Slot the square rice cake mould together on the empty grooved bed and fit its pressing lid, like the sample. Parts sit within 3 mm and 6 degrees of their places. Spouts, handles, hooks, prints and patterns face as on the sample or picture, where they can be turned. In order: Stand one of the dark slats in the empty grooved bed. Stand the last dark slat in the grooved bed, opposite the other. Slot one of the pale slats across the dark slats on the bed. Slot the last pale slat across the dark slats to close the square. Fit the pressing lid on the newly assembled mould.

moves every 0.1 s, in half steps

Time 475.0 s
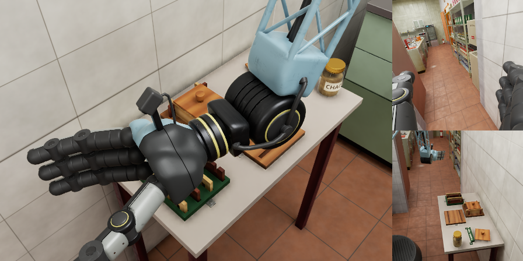C546 R460601311413511452455522587152t500408676i530590678m500590678r470590678e566490366

hold
R498502503502502497500t500503500i500497500m500497500r500497500
R496504509506504492500t500507500i500493500m500493500r500493500
R489508519511508481500t500510500i500490500m500490500r500490500
R482512534517514468500t500511500i500489500m500489500r500489500
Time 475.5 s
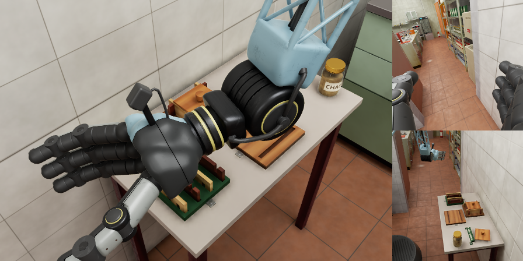C546 R458603315413523457461521590142t500416677i530581679m500581679r470581679e568486362

R480514544521518459500t500509499i500489499m500489499r500489499
R481516550521522451500t500508499i500489499m500489499r500489499
R482520551519524450500t500506499i500490499m500490499r500490499
R487522551518524452500t500506500i500490500m500490500r500490500e512470436
R488522553517524454500t500507500i500489500m500489500r500489500e501482450
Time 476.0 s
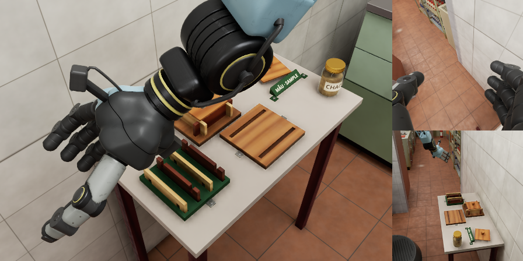C546 R453610329425564481489516598116t500426676i530565678m500565678r470565678e576475345

R491520545514522459500t500508500i500488500m500488500r500488500e497496486
R496518541509518465500t500509500i500488500m500488500r500488500
R499518540508516471500t500510499i500488500m500488500r500488500e499524562
R499518540508516471500t500510500i500488501m500488501r500488501e494530566
R504524547506522466500t500510500i500488500m500488500r500488500e484538566
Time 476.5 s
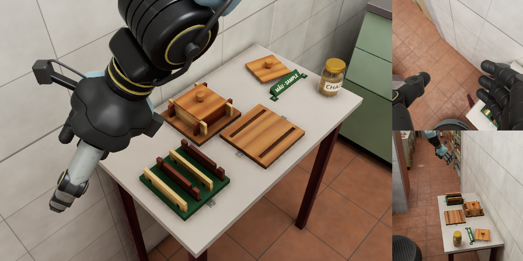C546 R453615340447585498510508599086t500438676i530548678m500548678r470548678e575479354

R513534559504526459500t500510500i500488500m500488500r500488500e471544560
R525544573502530455500t500511500i500488500m500488500r500488500e462546549
R537554581497534454500t500510500i500488500m500488500r500488500e459548542
R549560584497536459500t500511500i500488500m500488500r500488500e464546538
R560562587496534466500t500511500i500488500m500488500r500488500e474540538
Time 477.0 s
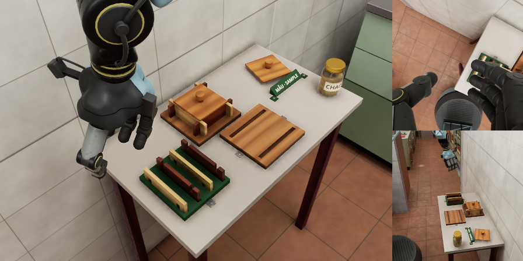C546 R463629362484599507541500591055t500452676i530530678m500530678r470530678e567491368

R566562584496532473500t500512500i500488500m500488500r500488500e486534539
R568562581496530478500t500512500i500495500m500495500r500495500e496530538
R571564577496528485500t500512500i500495500m500495500r500495500e503528538
R569564576497524491500t500512500i500497500m500497500r500497500e508526537
R569568576497522493500t500512500
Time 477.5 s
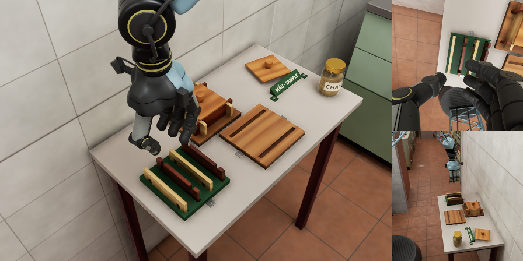C546 R483647384501600504563496577029t500468676i530521678m500521678r470521678e566499379

R563570577499520494500i500499500m500499500r500499500
R552568569499516497500t500505498i500496499m500496499r500496499
R534562553500510500500t500501500i500499500m500499500r500499500
R521548534t500503500
R509532516t500504499i500498499m500498499r500498499
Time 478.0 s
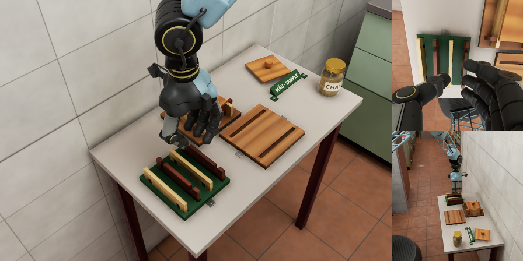C546 R493663398504600503571496570020t500475676i530519678m500519678r470519678e568508389

R505516506503500499500t500513496i500494498m500494498r500494498
R502506501t500501500i500501500m500501500r500501500
Rt500502500i500500501m500500501r500500501
Rt500496502i500504501m500504501r500504501
hold
R504504501
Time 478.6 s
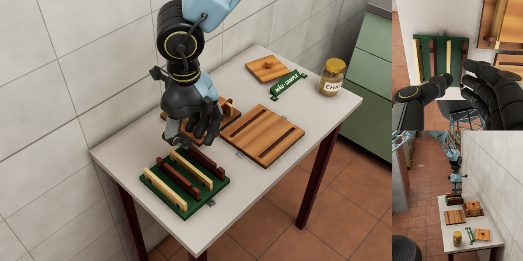C546 R493665399504600504571495570016t500479675i530519678m500519678r470519678e567509389

R511512502t500499501
R517524504
R520536506502502501500e491510503
R520544506e486514503
R515544503e487518505
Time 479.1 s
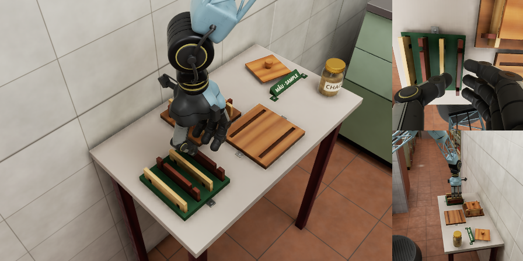C546 R497672400503600504572495570018t500478676i530519678m500519678r470519678e565512390

R511540502e485520507
R506536502e484520506
R502530501t500504500i500497500m500497500r500497500e485518504
R500524500t500505500i500496500m500496500r500496500e489514502
R500518500t500505500e490510500
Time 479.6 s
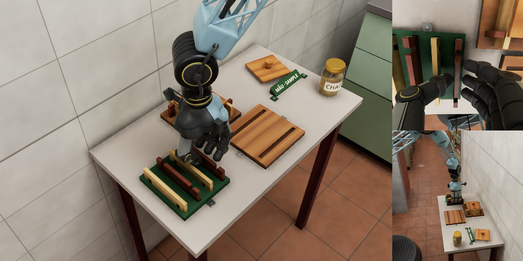C546 R499681400503600504572495570014t500480676i530518678m500518678r470518678e561517392

R500512500t500505500i500496500m500496500r500496500
R500506500t500505500i500496500m500496500r500496500
Rt500505500i500496500m500496500r500496500
Rt500500499i500495500m500495500r500495500
Rt500505497i500498499m500498499r500498499
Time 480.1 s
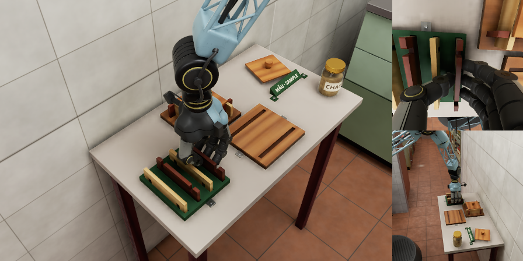C546 R499683400503600505572495570006t500484677i530513678m500513678r470513678e560518392

Rt500515493i500494497m500494497r500494497
R500494500t500524488i500491495m500491495r500491495
R500480500t500525488i500489495m500489495r500489495
R504470505500494500500
R511468512500482500500t500522489
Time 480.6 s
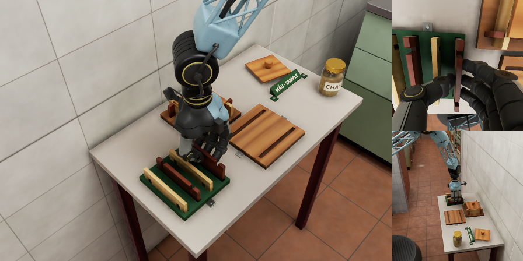C546 R499680401503600505570494571003t500487675i530513677m500513677r470513677e563516392

R516472523499468502500
R525476534500454500500
R531480540500446500500
R529486542500442500500e555500530
R531490543500442500500e553504529
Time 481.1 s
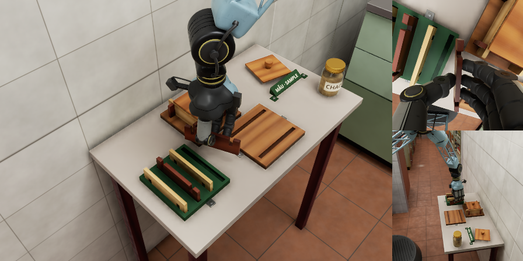C546 R506674410501600506534494594003t500487675i530513677m500513677r470513677e576514399

R532492541500442500500
R534492543500442500500
R533492544500440500500
R531494543502440501500
R531494543502442501500
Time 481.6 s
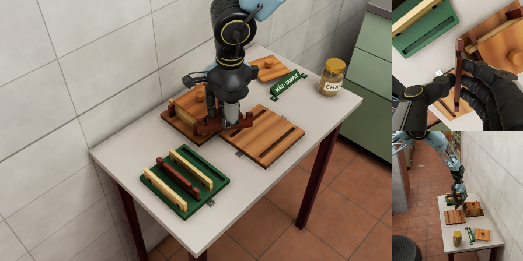C546 R515672422498600507478493597003t500487675i530513677m500513677r470513677e593517408

R531494540502442501500e555514526
R531496540500444500500e555516523
R527500535500452500500e550520522
R521502529502462501500
R514502519502474501500
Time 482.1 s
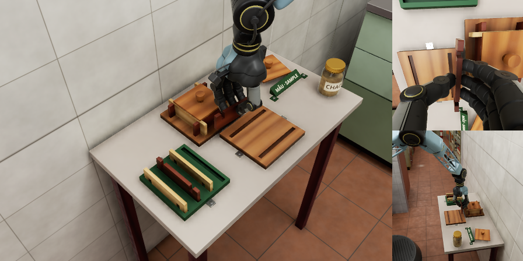C546 R522671432495600506436492576003t500487675i530513677m500513677r470513677e607521414

R506504509500486500500
R502504504500494500500
hold
hold
hold
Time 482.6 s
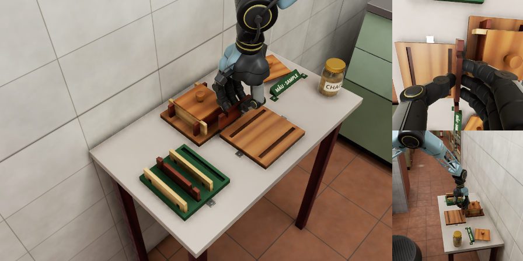C546 R523672433494600505431492572003t500487675i530513677m500513677r470513677e609523415

hold
R511506502505500503500
R522514503509500508500
R532520503514500512500
R535526505515500513500
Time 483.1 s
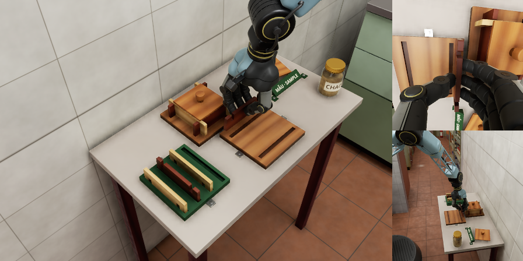C546 R528675434488598513432482571003t500487675i530513677m500513677r470513677e610519413

R529526500511500512500
R520524499508500510500
R510518500
R504514498
R503510499
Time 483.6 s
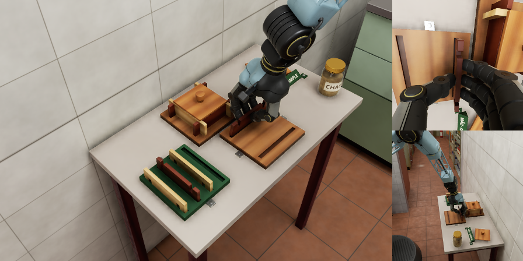C546 R532681434482597518433475570003t500487675i530513677m500513677r470513677e607518412

hold
R501502498
R502502497
R503502499496500495500
R498500503491500489500e486504500
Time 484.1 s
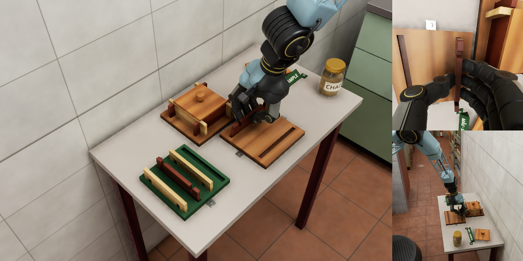C546 R532682434484597516432478570003t500487675i530513677m500513677r470513677e607518412

R495500507487500487500
R494502505486500488500e505528518
R495504504488500492500
R496504502495500494500
hold
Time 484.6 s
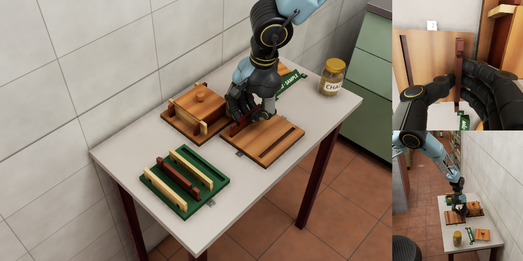C546 R531682435493599507431490572003t500487675i530513677m500513677r470513677e607523415

R499500502
hold
R500500500
Rt500516493i500491497m500491497r500491497
Rt500506498i500497499m500497499r500497499
R500498500t500499500i500501500m500501500r500501500
hold
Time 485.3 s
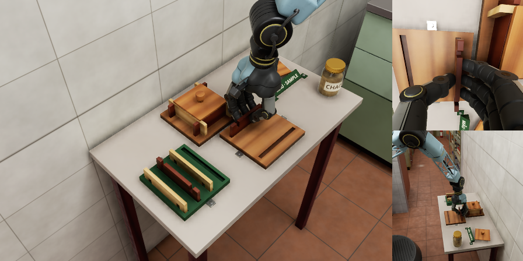C546 R531682435493599507431490572006t500485676i530514678m500514678r470514678e607523415

Ri500501500m500501500r500501500
Rt500500499
Rt500497500i500503500m500503500r500503500
Rt500496499i500504499m500504499r500504499
R500488500
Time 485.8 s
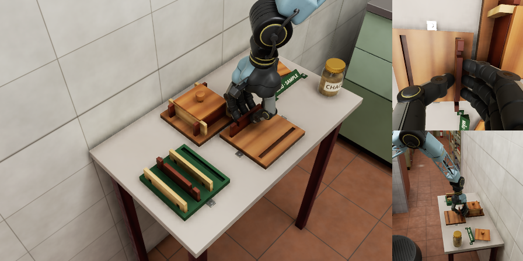C546 R531682435493599507431490572012t500482675i530517677m500517677r470517677e607523415

R497474498500502500500t500497500i500502500m500502500r500502500
R486462488500512500500
R472458474498524499500t500498501i500501501m500501501
R454464457498538499500
R442476443498552499500r500500501e423466460
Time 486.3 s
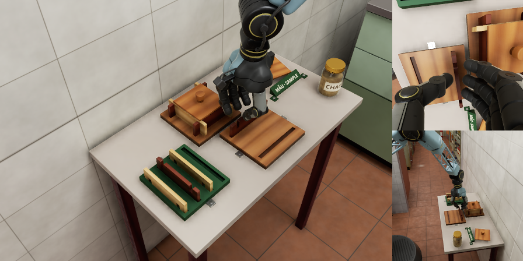C546 R524672428494600508449490586017t500479675i530519678m500519678r470519678e602516410

R434486440499558497500e413472457
R432492439499558497500e412484459
R435498439498560499500e413490460
R434502438497560501500e418496461
R434504438498560499500
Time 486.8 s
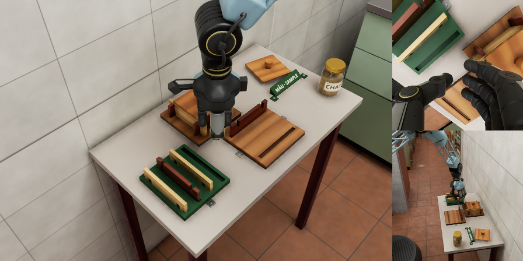C546 R505671411500600508503492600017t500479676i530519678m500519678r470519678e579512399

R435506439498560499500
R434506438498558499500
R434506440500558500500
R437508443499556502500e433508457
R444508447499552502500
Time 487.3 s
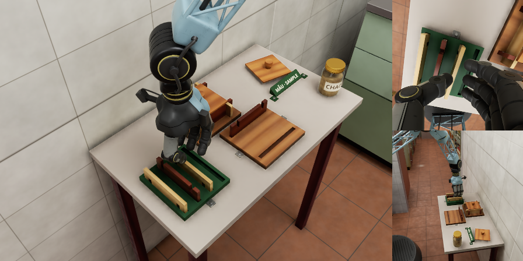C546 R488673395503600505555494583017t500479676i530519678m500519678r470519678e559514388

R455508460499540502500
R469508471500530500500
R481506482500518500500
R489506488499510502500
hold
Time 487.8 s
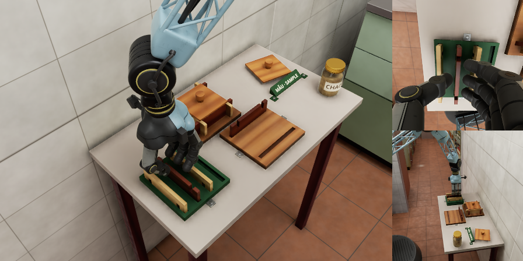C546 R481675388504600504572495570017t500479676i530519678m500519678r470519678e551516382

hold
R500500500
hold
hold
R508508496
R517516490502500501500
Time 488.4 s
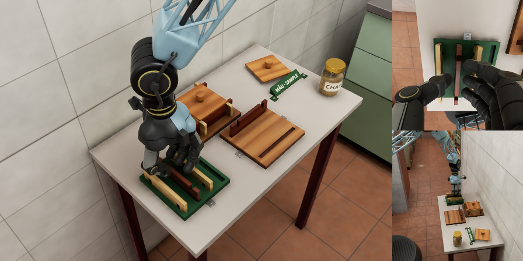C546 R482677388503600504571495570017t500479676i530519678m500519678r470519678e551516382

R518524488
R514526490t500501500i500499500m500499500r500498499
R507524493t500504500i500495500m500495500r500494499
R505518496500502500500r500494500
R501512498t500504500i500495500m500495500
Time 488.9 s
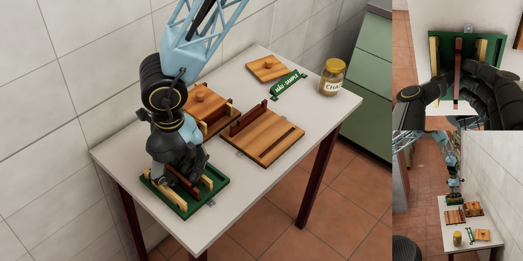C546 R485683386503600504572495569010t500482676i530515678m500515678r470514678e548518382

R500508500t500504500i500495500m500495500r500496500
Rt500504500i500495500m500495500r500495500
Rt500499500i500495500m500495500r500499500
Rt500504498i500498499m500499499r500498499
R500502500t500513494i500495497m500495497r500494497
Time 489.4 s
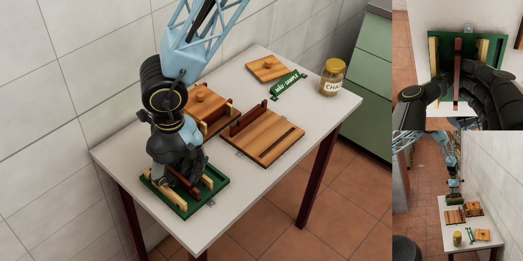C546 R485683386503600504572495569006t500483676i530511678m500512678r470512678e548519382

R500500500t500523489i500491495m500491495r500489495
R500488500t500524488i500489495m500489495r500487494
R502470501e510478490
R507446505500494500500t500522489m500488495e526462491
R513430509500486500500i500488495
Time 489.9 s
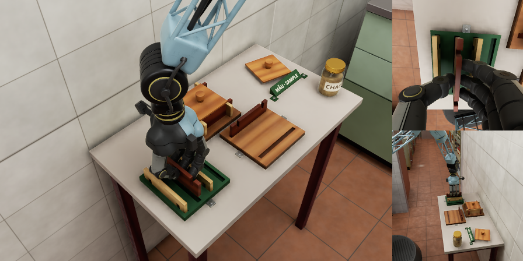C546 R486675386503600505570495572003t500485675i530512678m500512677r470511678e551514380

R534436521500472500500
R556454531501456498500
R571472539501444498500
R576486542498438499500
R576496545498438499500e572490540
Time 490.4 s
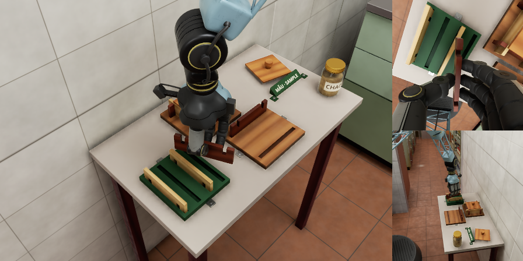C546 R503666396501600506529494595003t500485675i530512678m500512677r470511678e569505387

R576502545500438500500
R577506543500438500500
R577508543500438500500
R579510544501438498500
R577510543501438498500e575506532
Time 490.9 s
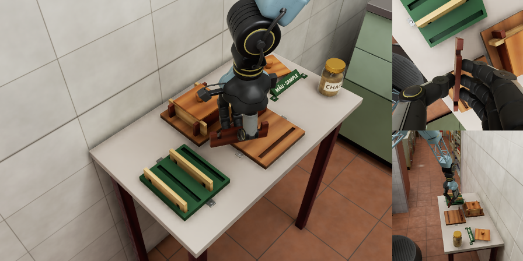C546 R524668408498600507471493595003t500485675i530512678m500512677r470511678e590505397

R574512541500440500500e575508532
R568512539500444500500
R558512532500454500500
R542510524500466500500
R524508514500480500500
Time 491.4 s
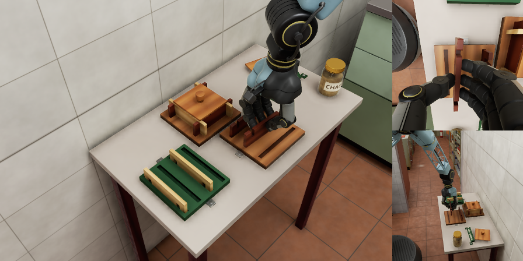C546 R539671417495600506433492574003t500485675i530512678m500512677r470511678e608508405

R514508507500490500500
hold
R502502501500498500500
hold
hold
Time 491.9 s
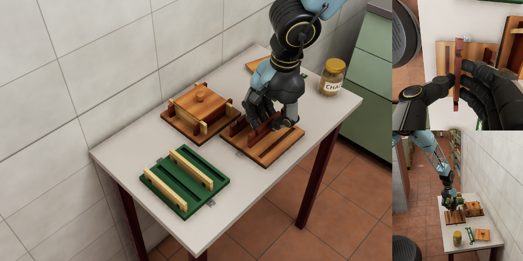C546 R540672418495600505431492572003t500485675i530512678m500512677r470511678e610509406

R509506501499500497500
R518512502495500494500
R525520502490498493500
R527526506488498492500
R521526505490500490500
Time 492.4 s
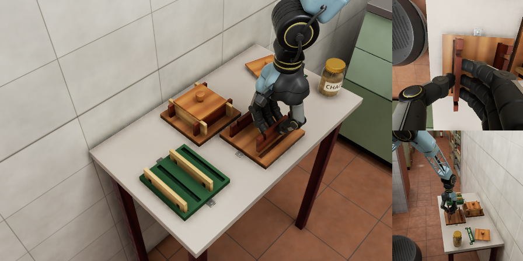C546 R546677418501600498430502571003t500485675i530512678m500512677r470511678e614515411

R514522505493500493500
R509518501495500497500
R503514499498500499500
R500510500
R497504501
